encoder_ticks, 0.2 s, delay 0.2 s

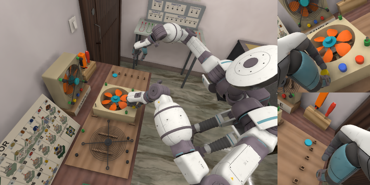R joints 153 88 -94 123 72 -87 53, 620 -490 1017, -1 -1 -100, 94 -35 0, 13, tips 22 34 153, 23 82 154, 9 54 93. L joints 130 30 -83 113 65 -74 68, 710 -96 946, -3 -12 -99, -94 35 -1, 7, tips 22 -39 153, 24 -75 154, 9 -56 79. Torso joints 267. Base. Camera 860 443 1697, -20 -64 -74, -98 17 11
3783,3050,983,3443,2873,1060,2651,13,22,34,153,23,82,154,9,54,93,3531,2392,1104,3338,2786,1201,2825,7,22,-39,153,24,-75,154,9,-56,79,267,0,0,2048

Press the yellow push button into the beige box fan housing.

3783,3050,983,3443,2873,1060,2650,13,22,34,153,23,81,154,9,54,93,3523,2392,1100,3340,2775,1202,2828,0,22,-49,150,26,-65,151,9,-56,79,267,0,0,2048
